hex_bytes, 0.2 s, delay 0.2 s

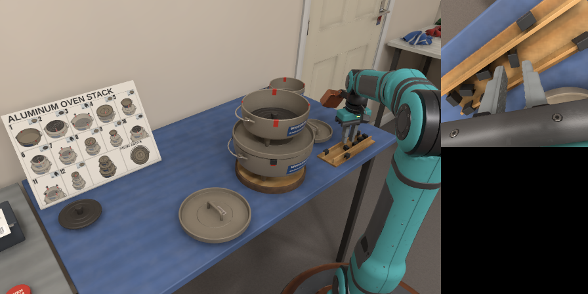R 462 705 1072, 1 100 0, -96 1 -28, 20. Camera 762, -1 57 82, 100 1 0

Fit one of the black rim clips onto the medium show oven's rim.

7FE7F6882800800800D15
